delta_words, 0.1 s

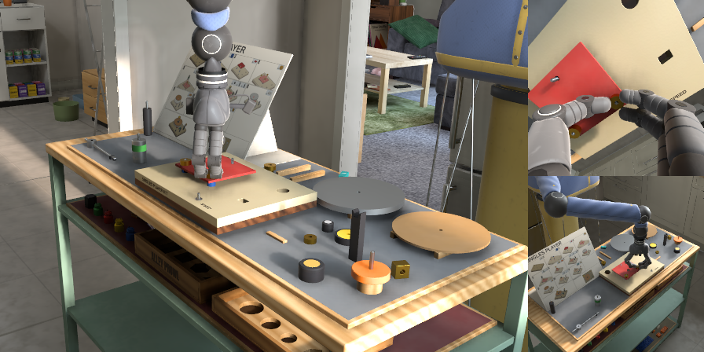R -95 426 1215, 0 100 1, -8 1 -100, 11, tips 0 -19 158, 15 14 160, -15 16 160. Base. Camera 500, 1 33 94, 100 -3 0

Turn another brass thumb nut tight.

R down 2 cw 24 close 11t500508496i500493496m500493496
